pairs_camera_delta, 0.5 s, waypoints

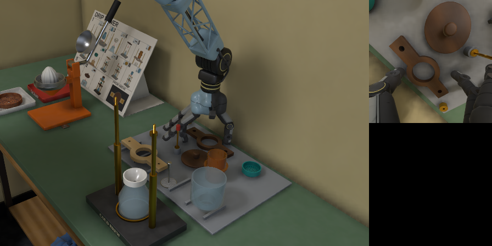R 65 47 1373, -8 86 51, -100 -6 -6, 114, tips 0 -76 176, 30 125 157, 0 62 179, -30 124 157. Base. Camera 771, 6 -86 -51

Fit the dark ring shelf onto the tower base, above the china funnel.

position x=+0 y=+0 z=+0 rotation rx=+0.0 ry=+0.0 rz=+0.1 grip=-14 thumb thumb_x=+0 thumb_y=+8 thumb_z=+0 index index_x=+0 index_y=+1 index_z=+0 middle middle_x=+0 middle_y=-6 middle_z=+0 ring ring_x=+0 ring_y=+0 ring_z=-1 | base forward=+0 left=+0 turn_left=+0.0
